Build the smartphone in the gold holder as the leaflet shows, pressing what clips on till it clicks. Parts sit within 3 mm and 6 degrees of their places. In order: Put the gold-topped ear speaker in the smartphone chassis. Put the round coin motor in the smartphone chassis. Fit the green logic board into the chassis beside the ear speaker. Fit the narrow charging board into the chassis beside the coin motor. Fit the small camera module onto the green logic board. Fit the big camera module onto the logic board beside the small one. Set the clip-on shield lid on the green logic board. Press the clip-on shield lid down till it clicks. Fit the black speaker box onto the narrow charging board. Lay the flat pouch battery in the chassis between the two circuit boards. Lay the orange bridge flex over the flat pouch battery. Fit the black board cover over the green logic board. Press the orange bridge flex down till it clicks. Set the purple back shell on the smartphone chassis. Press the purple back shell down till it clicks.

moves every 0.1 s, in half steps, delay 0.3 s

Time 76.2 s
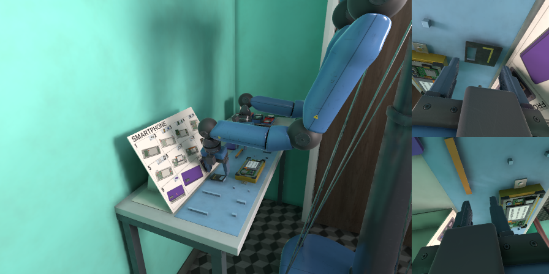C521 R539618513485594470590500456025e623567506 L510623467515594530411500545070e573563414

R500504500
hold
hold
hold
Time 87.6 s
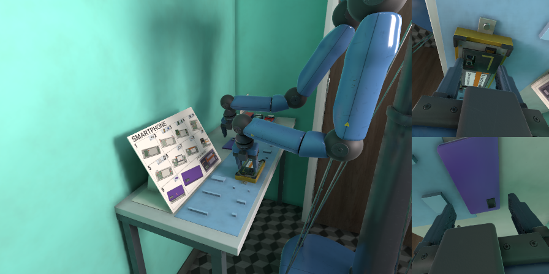C521 R536621559516594531411500545091e602558514 L541621468515594530411500545057e596568403

hold
hold
hold
L502500499
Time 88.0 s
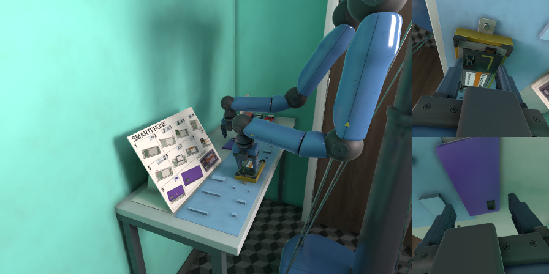C521 R536622559515594531411500545091e602559514 L541621468515594530411500545057e596568403

L503498498
hold
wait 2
R501518502499498496500
R501534504498498494500
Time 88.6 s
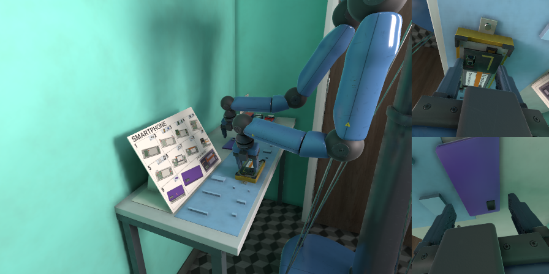C521 R536622559515594531411500545091e602559514 L541621468515594530411500545057e596568402

R499530503 L500504500
R500518500 L501506502
R500508500 L501504502
R500502500
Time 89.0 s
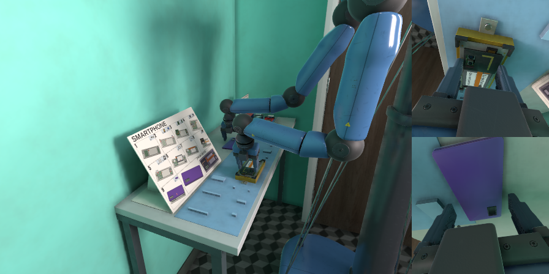C521 R536627560518594530410503544091e600557515 L541621468515594530411500545057e596568402

hold
R502500499500500500479
hold
hold
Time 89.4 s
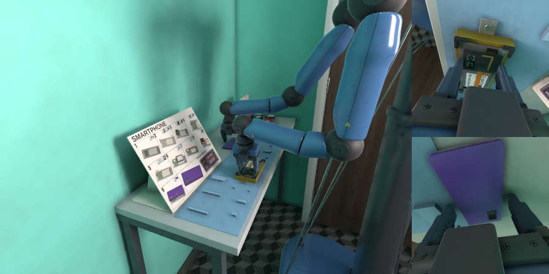C521 R536629560518594530410503544091e599557515 L541622468515594530411500545057e596568403

hold
hold
hold
R500498500500500500493
R500498500500500500504 L500502500
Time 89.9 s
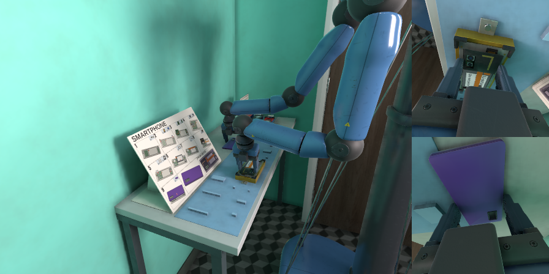C521 R536629560518594530410503544074e599557515 L541622468515594530411500545057e596568403

L500506500
R500500500 L500508500
L500510500
L500514500
L500516500
L500516500
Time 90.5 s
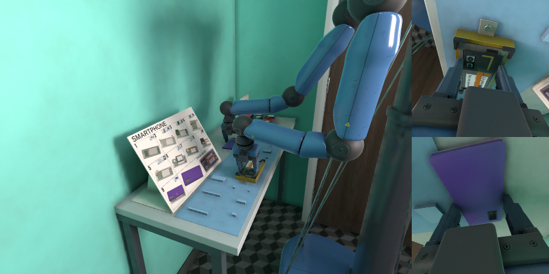C521 R536629560518594530410503544074e599557515 L541623468515594530411500545057e596568403

hold
hold
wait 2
R497500502
hold
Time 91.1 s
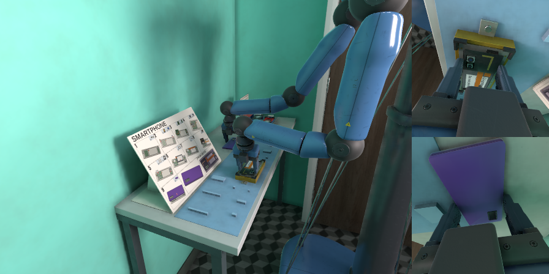C521 R537629560518594530410503544074e599557515 L541623468515594530411500545057e596568403

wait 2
L500508500
L500502500500500500510
L500500500500500500508
hold
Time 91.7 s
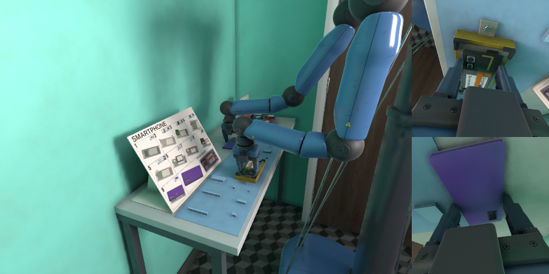C521 R537629560518594530410503544074e599557515 L541623468515594530411500545057e596568403

R500500500
hold
hold
R500496500 L499496498
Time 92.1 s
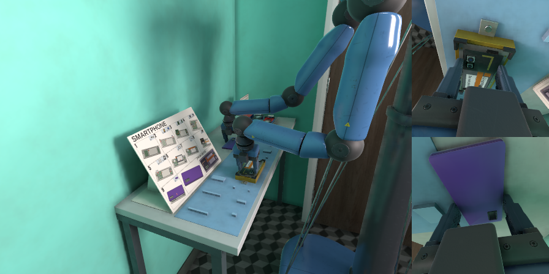C521 R536629560518594530410503544074e599557515 L541623468515594530411500545061e596568402

R500480500 L497484495498498501500
R501462494500504500500 L489470488498498504500
R504452478500522500500 L471468464496500512500
R504454459500542500500 L450474440493498522500
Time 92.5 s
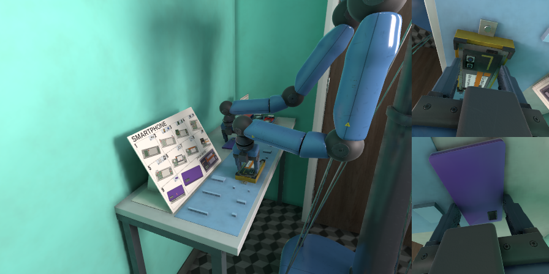C521 R536628560518594530410503544074e599557515 L541622468515594530410500545065e596568402

R504470445500560500500 L437480424489496527500
R506490433500570500500 L430486422488496529500
R508500430500574500500 L429488420488496529500
R506500431500576500500 L429486420488496529500
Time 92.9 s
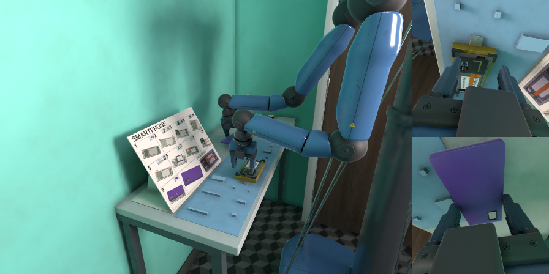C521 R537618554523594526423502563074e599557514 L533616458503597526410491543065e598568401

R506500431500576500500 L433488422490498528500
R508500430498576501500 L440488429491498526500
R508500430500576500500 L454490446492496520500
R508500430500576500500 L469494465493498514500
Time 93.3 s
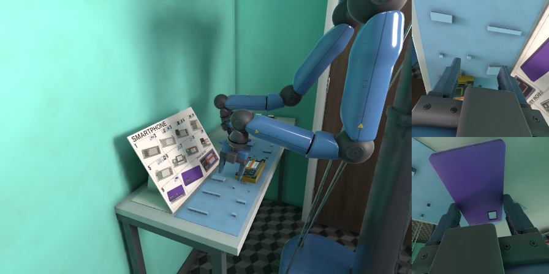C521 R538618539534594510469501595074e595555512 L517613441481597518413475542065e601568399

R506500431500574500500 L483498482
R508500430500574500500
R508500430500576500500
R508500430500576500500
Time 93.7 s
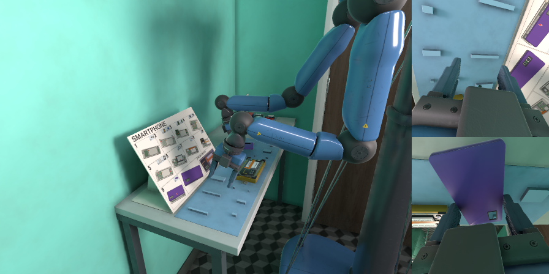C521 R540618523533594490526501597074e597557510 L509611430469594513416466543065e602568399

R506500431500576500500
R506500431500576500500
R508500430499576498500
R508500430499574498500
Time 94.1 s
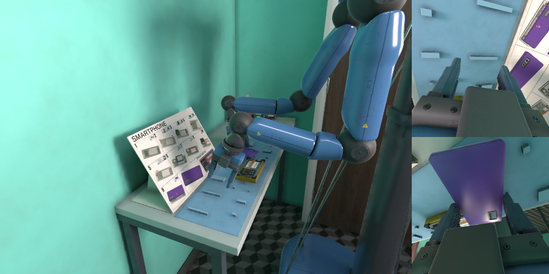C521 R541618507523594474574501567074e605561507 L508611430468594512416466543065e602568399

R506500431500574500500
R506500431500576500500
R507500432498574501500
R506500438498566501500
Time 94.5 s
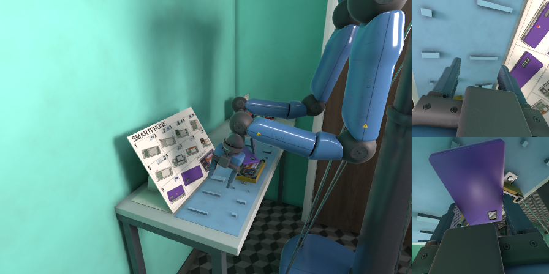C521 R543618491505594466599500516074e617565503 L508611430468594512416466543065e602568399

R504508456499548498500
R502514474499530498500
R501512487500516500500
hold
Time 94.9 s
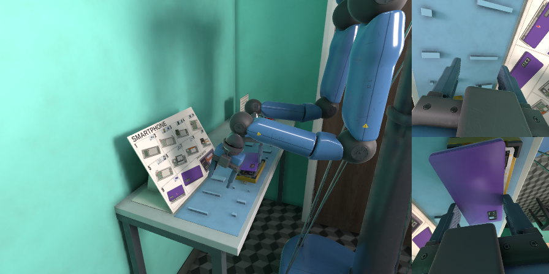C521 R544618477488594468594500465074e630568500 L508611430468594512416466543065e602568399

hold
hold
hold
hold
R502500499
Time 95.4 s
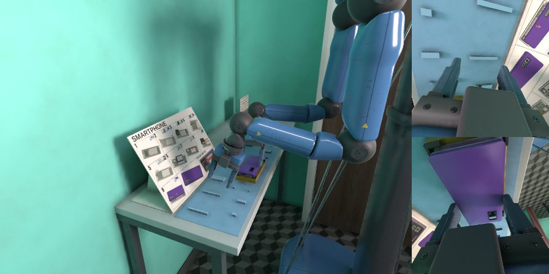C521 R544620475484594469589500455074e633568499 L508611430468594512416466543065e602568399

hold
R503498501
hold
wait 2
R499506498
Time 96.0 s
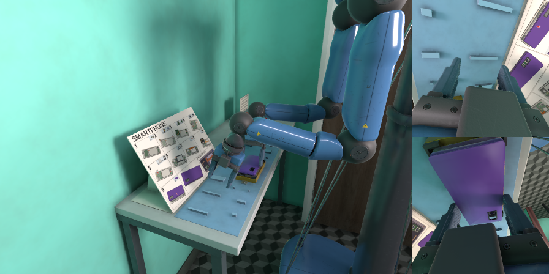C521 R545620475484594469589500455074e633568499 L508611430468594512416466543065e602568399

R499512498
R499512498
R500508500
hold
R500502500500500500500
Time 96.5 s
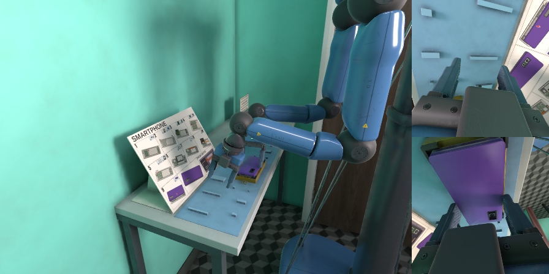C521 R545622475485594469589500455074e633568499 L508611430468594512416466543065e602568399

hold
hold
R500500500500500500510
R500500500500500500508
hold
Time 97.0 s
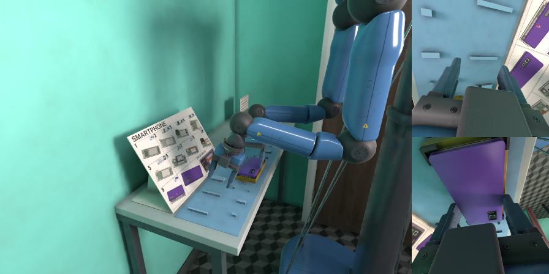C521 R545623475485594469589500455074e633568499 L508611430468594512416466543065e602568399

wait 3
R500498500
R499492498
R498486497
R499488496
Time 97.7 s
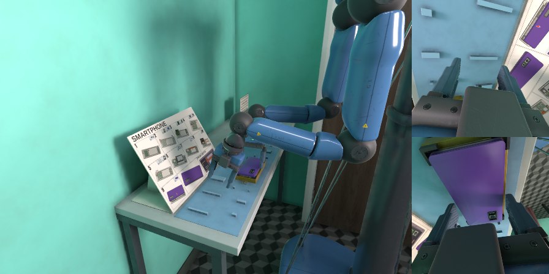C521 R545623475485594469589500455082e633568499 L508611430468594512416466543065e602568399

hold
hold
R501500502500500500464
hold
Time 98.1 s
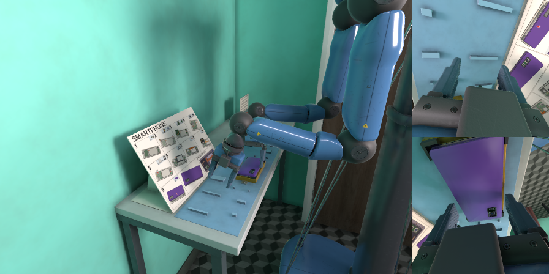C521 R544621474485594469589500455082e633568499 L508611430468594512416466543065e602568399

hold
hold
hold
hold
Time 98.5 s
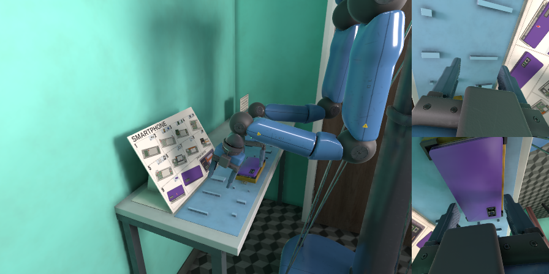C521 R544621474485594469589500455070e633568499 L508611430468594512416466543065e602568399

hold
R500504500
R500508500
R500510500
R500514500
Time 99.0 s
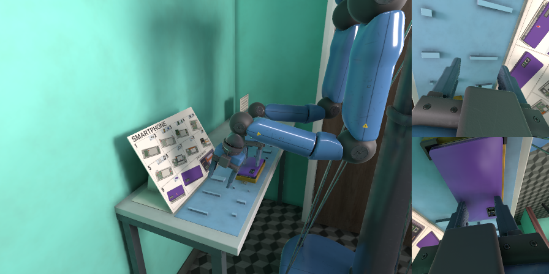C521 R544621474485594469589500455046e633568499 L508611430468594512416466543065e602568399

R500520500
R500526500
R500530500
R500534500
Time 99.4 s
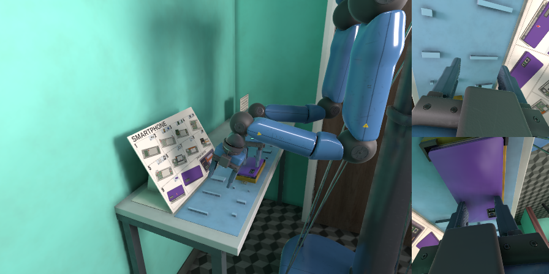C521 R544621474484594469590500455046e633568499 L509611430468594512416466543065e602568399

hold
L496502501
hold
hold
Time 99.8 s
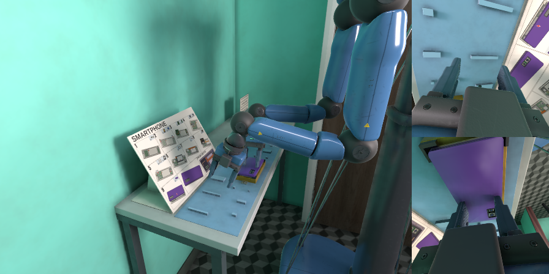C521 R544622474484594469590500455046e633568499 L509611430468594513416466543065e602568399

R499526498
R500518500
R499508498
R500498500
R502484511501500502500
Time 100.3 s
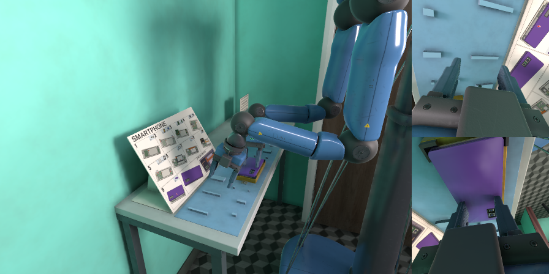C521 R544622474484594469590500455046e632568499 L509611430468594513416466543065e602568399

R506470527505500504514
R517472561513502505500
R525480591520504508500
R528486606524504510500
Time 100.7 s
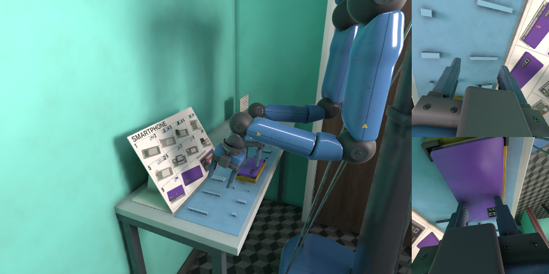C521 R544620475485594470590500455046e633568499 L508611430469594512416466543065e602569399

R530488612526504509500
R528488614527504508500
R528488614527504508500
R529490611526502509500
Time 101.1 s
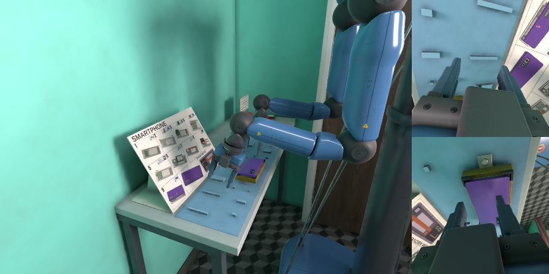C521 R549615493478596483588512454059e641568500 L509611430468594513416466543065e602568399

R527490605524502508500
R520492580519504507500
R512494554513502505500
R506498527508500502500
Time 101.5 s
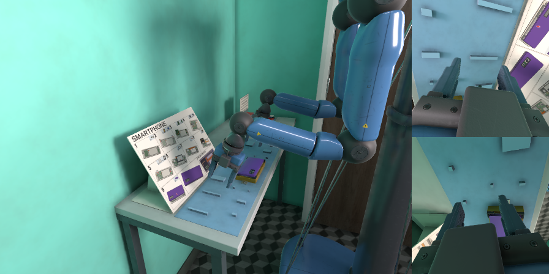C521 R555613518471596501586526456060e649568498 L508611430468594513416466543065e602568399

R501500509
hold
R500500500
hold
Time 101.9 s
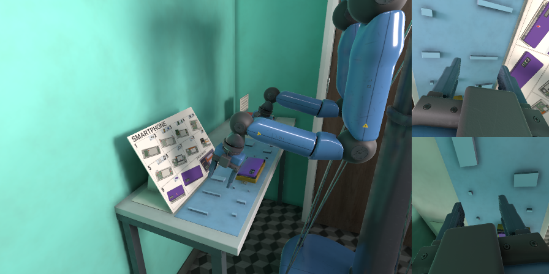C521 R559611531468594511584534458060e651568496 L509611430468594512416466543065e602568399

hold
hold
hold
hold
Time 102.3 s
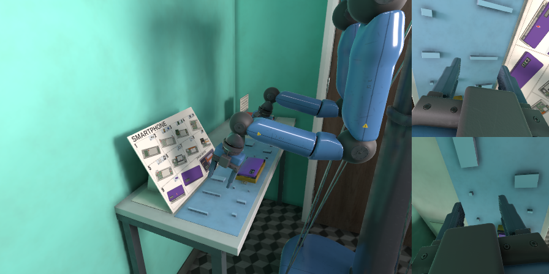C521 R559611531468594512584534458060e651568496 L508611430468594512416466543065e602568399

hold
hold
hold
hold
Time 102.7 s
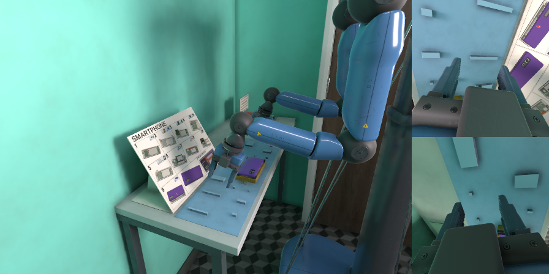C521 R559611531468594512584534458060e651568496 L508611430468594512416466543065e602568399

done
